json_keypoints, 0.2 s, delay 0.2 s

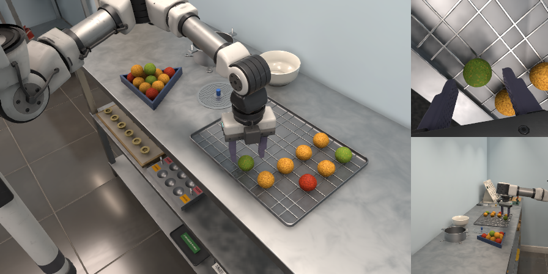R 569 -329 898, 1 0 -100, 78 -62 1, 57. Base. Camera 116 -661 1495, 50 52 -69, 68 -73 -6
{"arm": {"points": [567.1, -328.4, 1017.7, 538.6, -304.6, 897.3, 598.7, -352.5, 898.2]}, "base": [0.0, 0.0, 0.000]}

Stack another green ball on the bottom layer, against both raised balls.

{"arm": {"points": [566.4, -327.2, 988.5, 544.6, -308.7, 868.1, 591.4, -346.0, 868.8]}, "base": [0.1, 0.0, 0.000]}
